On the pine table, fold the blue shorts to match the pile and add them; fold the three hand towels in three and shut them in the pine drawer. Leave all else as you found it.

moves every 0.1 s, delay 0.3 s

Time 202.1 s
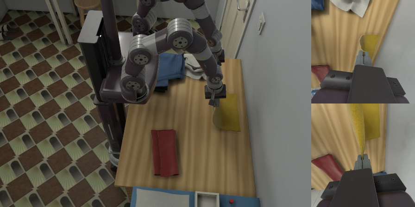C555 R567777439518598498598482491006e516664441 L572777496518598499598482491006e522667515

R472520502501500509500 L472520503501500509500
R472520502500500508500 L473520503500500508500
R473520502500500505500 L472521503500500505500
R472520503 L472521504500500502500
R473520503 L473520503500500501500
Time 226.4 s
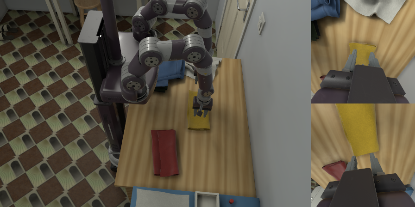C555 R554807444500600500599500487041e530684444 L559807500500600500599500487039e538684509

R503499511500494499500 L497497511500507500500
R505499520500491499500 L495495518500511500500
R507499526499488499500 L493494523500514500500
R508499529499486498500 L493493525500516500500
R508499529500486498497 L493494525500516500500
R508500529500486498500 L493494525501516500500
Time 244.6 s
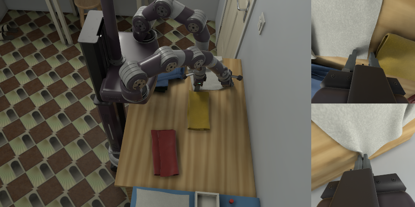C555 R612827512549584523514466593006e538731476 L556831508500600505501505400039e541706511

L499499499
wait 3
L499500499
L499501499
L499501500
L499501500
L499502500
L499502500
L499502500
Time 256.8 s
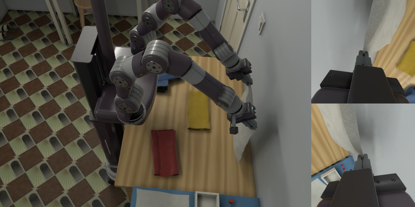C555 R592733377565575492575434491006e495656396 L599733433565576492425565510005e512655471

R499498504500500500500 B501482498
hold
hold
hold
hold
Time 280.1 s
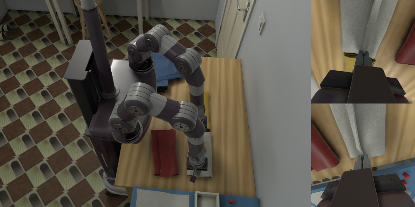C555 R545824369513599499599487490007e516701376 L550824426514599500401514509006e525702441

hold
hold
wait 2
R499499501499500499507 L499499501499500499508
R499499501499500499528 L499498502499500499529
R498496501500499499500 L499495502
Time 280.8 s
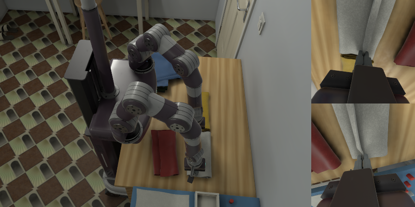C555 R544825370513599499599487490007e516701376 L549825426513599500401513509006e525702441

R497492501500499499500 L498491502499500499500
R495480501500500498500 L496479501499500498500
R493469502500501497505 L494468501500500497500
R495467502500504496500 L494467502500500496500
R497472502501508496500 L497472504500500496503
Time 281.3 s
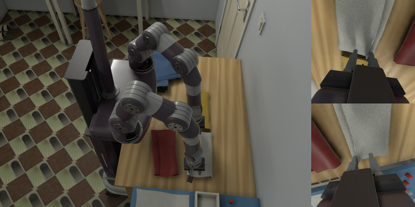C555 R543823370515599499598485491035e512698377 L549822427515599498402515509035e522699444

R500476503503511496500 L500477508500500496500
R501478504503512496504 L501479512500500496500
R500480505503513496500 L501480517500500496500
R500481506503513495503 L502481521500500496500
R501482508503513495500 L503483525500500495500
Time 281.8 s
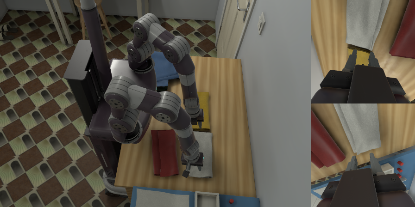C555 R542807371522597499595478478044e501687380 L547807429522597498403522509038e513687450

R502484509503513496500e491489506 L504484528500500495500
R504487509503513496500e494491506 L505487531500500496500
R505490509503513495503e493494506 L507490533500500496497e491494523
R504493508503510496500e494498505 L506494528500500496497e493496518
R503495506502507497500 L504496520
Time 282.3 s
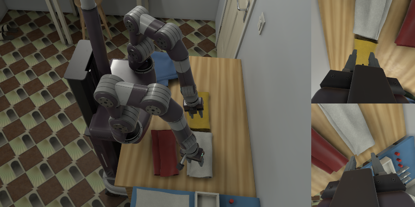C555 R543798374530595497585472455047e494681383 L549798441530595497405530509038e505682463

L502498511
hold
R500500500
hold
hold
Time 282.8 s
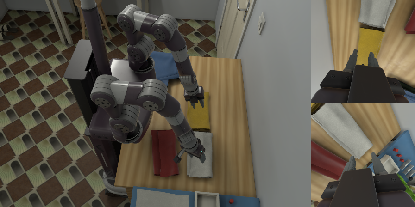C555 R545796377535594496576469443050e492681385 L552796452534594496407534509035e504681469

hold
B498500500
B494502500
B487504500
B480506500
B473508501
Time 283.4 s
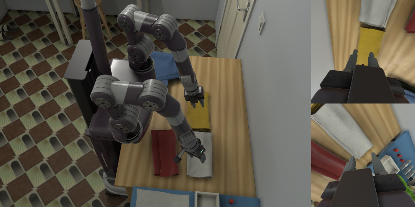C555 R545796377535594496576470443050e491681385 L552796452534594497406534509035e503681469

B466510501
B460512501
B454514501
B449516501
B444517501
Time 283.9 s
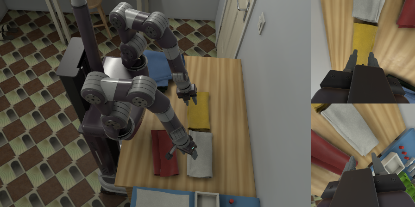C555 R532796383535594497577470443050e477681392 L539796458534594497406534509035e488681476

B440518502
B436519502
B433520502
B430521501
B429521501
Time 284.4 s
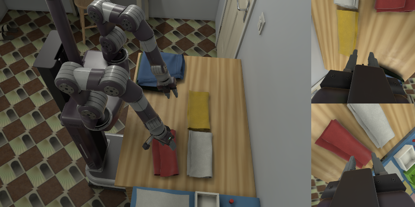C555 R505796396535594497577470444050e449681405 L511796471534594497406534508035e460681489

B428521502
B428522502
B429522502
B430521501
B432520501
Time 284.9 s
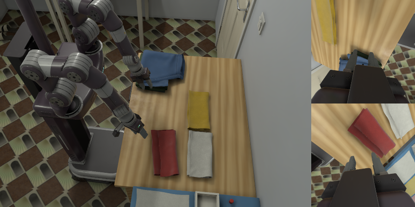C555 R470796412535594497577470444050e414681421 L476796487534594497406534508035e424681505

B435519502
B438518502
B442517501
B447517501
B452515501
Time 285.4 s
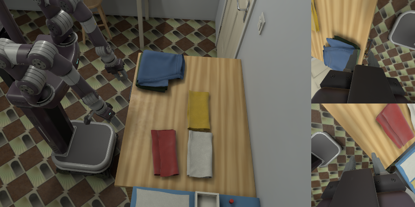C555 R436796427535594497577469445050e380681435 L441796502534594497406535507035e390681520

B458513501
B463511501
B470509501
B477507501
B484505500
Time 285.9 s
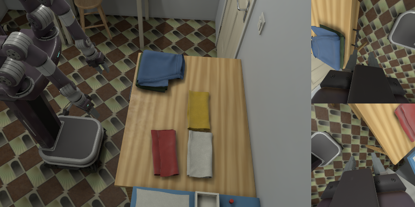C555 R411796439535594497578469445050e357681446 L416796514534594497406535507035e367681530

L502500500500500500500 B491502500
hold
L501500499
hold
hold
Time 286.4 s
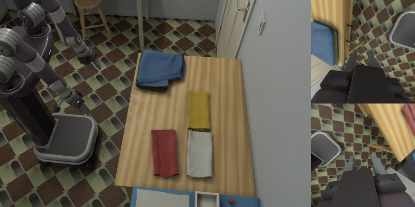C555 R402796443535594497578469445050e350681449 L407796518535594497406535507035e359681533

hold
hold
hold
hold
L501505502500500497500e498506501
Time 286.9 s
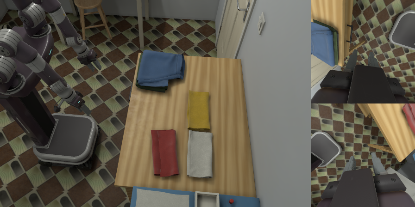C555 R403796442535594497578470445050e350681449 L408796517534594497406535507035e359681533

L501510503500500495500
L501513503500500494500e499513500
L502512503500500493500e508510496
L503514502499501493500e512511494
L505514501499501493500e512512494
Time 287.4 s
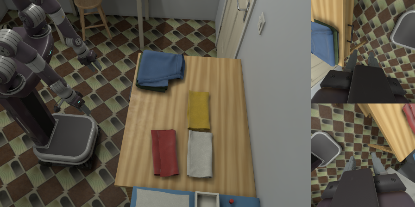C555 R403796442535594497578470445050e350681449 L409799518539592497408539507035e358685533

Re501500500 L507518502499501490500e514519492
L509524503499501487500
L511528502499501485500
L512528502499501485500
L513528502499500485500
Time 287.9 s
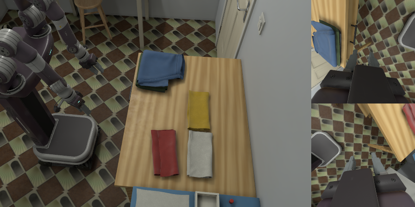C555 R403796442535594497578470445050e350681449 L412808519552585496415552507035e365694530

L515529503499500486500
L516529502499501487500
L518529502499501488497
L521529501499500489500
L524530501499500490500
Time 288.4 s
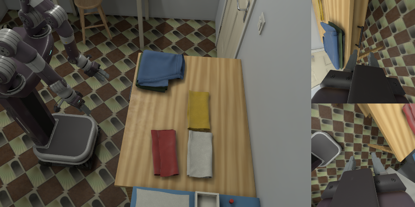C555 R403796442535594497578470445050e350681449 L420823519571570493431572506035e373717526

L525530500499500489500
L524528501499500489500
L519522501500500491500
L514516501500500493500
L508509501
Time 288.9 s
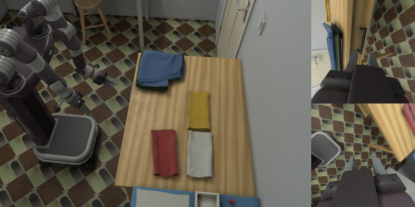C555 R403796442535594497578470445050e350681449 L433839519584554491446584505032e373743529

Le492509504
hold
hold
L504501500500500501500
L510503500500500502500
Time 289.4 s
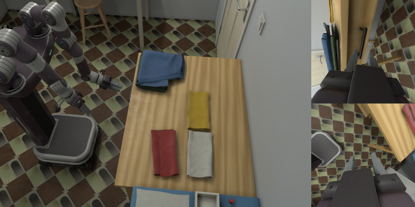C555 R403796442535594497578470445050e350681449 L438845519588547491453588505032e370752531

L516505500500499504500
L519507500501499505500
L521509499501500505500
L521510499500500504500
L520511499500500503500
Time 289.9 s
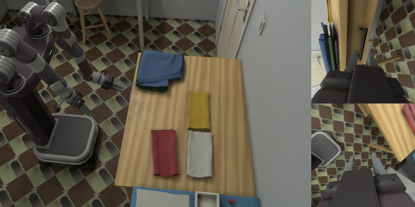C555 R403796442535594497578470445050e350681449 L443847519586551492450586504032e373753531

L518512498
L514510498500500501500
L509507499500500501500
L504503500
L501500500
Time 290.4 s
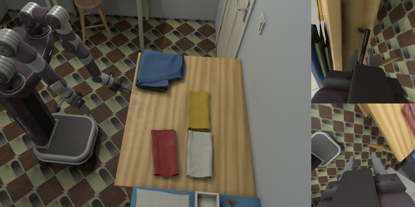C555 R403796442535594497578470445050e350681449 L454853518583555492445584505032e378760532

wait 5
L500499500
hold
hold
hold
L499499500500500500468
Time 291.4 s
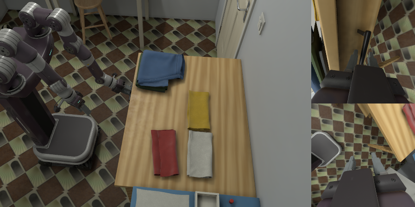C555 R403796442535594497578470445050e350681449 L456855518583556492445583505032e378761532

hold
hold
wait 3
L495500501500500501500e508494497
L490500501500500502500
L484501502500500504500
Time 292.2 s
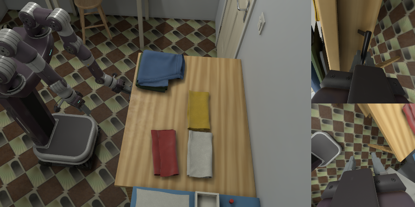C555 R403796442535594497578470445050e350681449 L457855518583555492445583505017e379761532

L479501502500500505500
L476501502500500506500
L477501502500500506500
L478501502500500506500
L477501502500500505500
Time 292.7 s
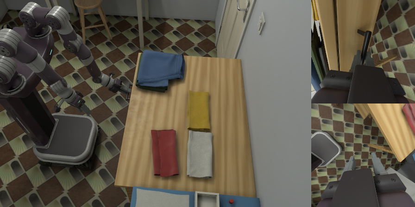C555 R403796442535594497578470445050e350681449 L449855518580559492441581506017e379756531

L477501503500500505500
L477501503501500506500
L477501503501500506500
L477501503501500505500
L477501503500500505500
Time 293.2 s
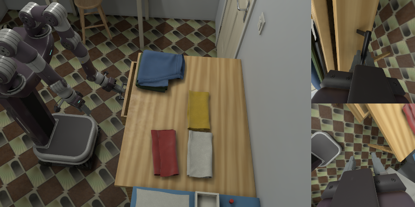C555 R403796442535594497578470445050e350681449 L438855519575565493435576506017e377751530

L477501503501500506500
L477501503501500506500
L477501503501500505500
L477501503501500505500e501493496
L477501503501500505500e502493495
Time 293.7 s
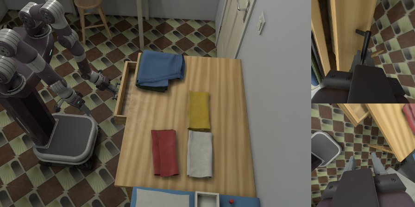C555 R403796442535594497578470445050e350681449 L427855520570571493429570507017e375746529

L477501503501500505500e502494495
L477501503501500505500e503494495
L476501503501500505500
L477501503501500505500
L476502503500500506500e500496496
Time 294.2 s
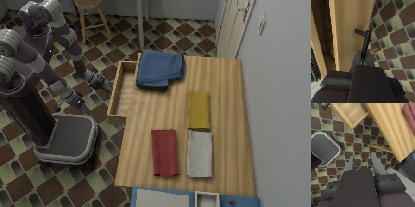C555 R403796442535594497578470445050e350681449 L416855521565576494424565507017e375743526

L476502503500500506500e503496494
L477502504501500505500
L477502504501500505500
Re499500500 L477502504501500505500e499498494
L477502504501500505500
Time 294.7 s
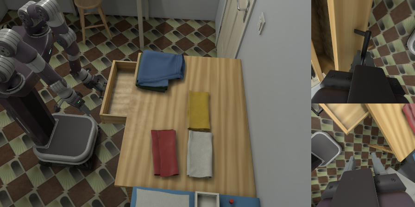C555 R403796442535594497578470445050e350681449 L405856522559581494420559508017e375740524

L481501503501500504500
L486501503501500504500
L491501502
L495501502
hold
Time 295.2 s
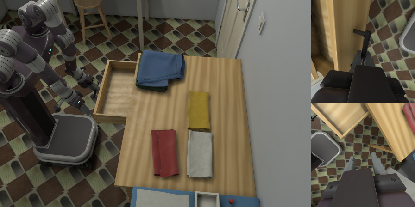C555 R403796442535594497578470445050e350681449 L396856523554584495416554508016e373739521

hold
L499499501500500500500
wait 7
L499499501500500500511
hold
L500499500
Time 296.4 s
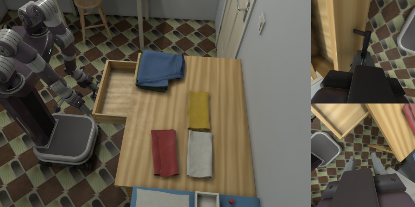C555 R403796442535594497578470445050e350681449 L395856523553585495415553508016e373739521

hold
hold
hold
L495493501500500501500
L489485502500500503500e505485494
R499499500501502501500 L488476502500498505500
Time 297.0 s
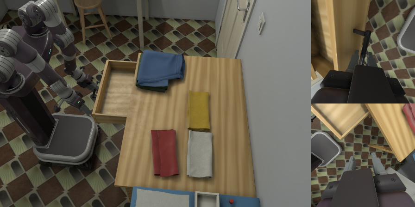C555 R403796442535594497578470445050e350681449 L395856523552585495415553508027e373739521

R500500500501504502500 L490470501499496507504
R502501500502507503500 L495469499497493508500
R504501500504509504500 L500470498496490509507
R508502500505511505500e512497497 L504472497495488509500e494461513
R510503500504512505500e503504499 L506473495495487508503e487463516
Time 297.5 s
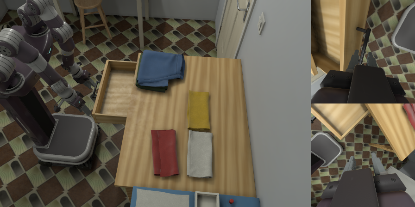C555 R403796442532595497575473440050e354680448 L390843524544590496410544502031e375724519

R511503499504513506500e499507501 L506474494495487508500e488467514
R512504497504514506500 L506475494495487509500e493471511
R513504498504513506500e547492493 L508477493495487509500e494476511
R513504499504512505500e577477488 L509480492495487508505e495487506
R511505499504512505500 L509483492495487508500
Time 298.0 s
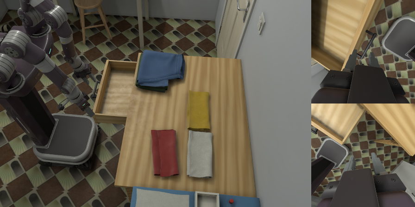C555 R409798442523597500563485424050e360683447 L393829521531595496407529478037e371706526

R510505496503513506500 L509484493495487508500
R507505497503511505500 L507486493495486507500
R506503500503508503500 L507487493496485505500
R507500500502506502500 L507487493496485504500
R506501500502506502500 L508488492497485504503
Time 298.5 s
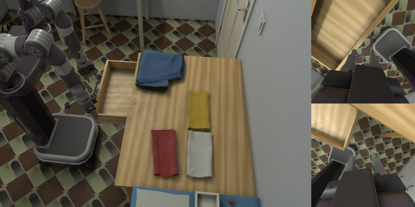C555 R414801441514599504548497412050e386677443 L398821517519598493412514455042e369698529

R506502500502506502500 L509489491497485504500
R507502499502506502500e501503499 L509490491497485505500e518489492
R507501499502506503500 L509489491497485504500
R506501500502506503500 L509489491497485504500
R505501500502505502500 L510490490497485504500
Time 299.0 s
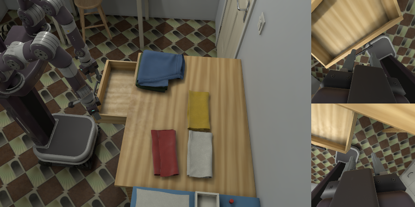C555 R418802441510599507538502407050e389679442 L403815513514599492427504431045e375692527

R504502500503505502500 L510491490497485504500
R504501500503506502500 L510491490498486504500
R505501500502506503500 L510492490498485504503
R504501500502506503500 L511493489497485504500
R504501500502506502500e502505498 L511493489497485504500e517495493
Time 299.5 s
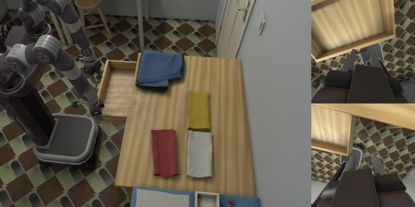C555 R421803441506599510528508404050e391682440 L408810508509599490449496414045e383687523

R503500501502506502500e501503498 L512493489497485504500e519495492
R503501500502506502500e501503498 L512494488497485504500e517496493
R503501500502506503500e501503498 L513495487497485504500e513498494
R503501500503505503500e502505499 L513495487497486504500e511500495
R502500501503505503500 L513496487497485503500
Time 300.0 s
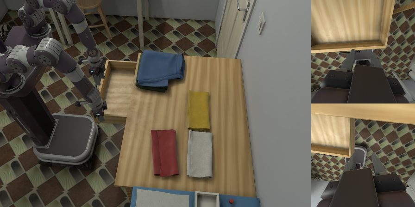C555 R423804441503599513517513402050e392685439 L414807502504599487475488404048e392684519

R501500501502505502500 L513497488497486503500
R500500501501505502500 L511498490498489503500
R500499501501503501500 L508498493498492502500
hold
L500499499
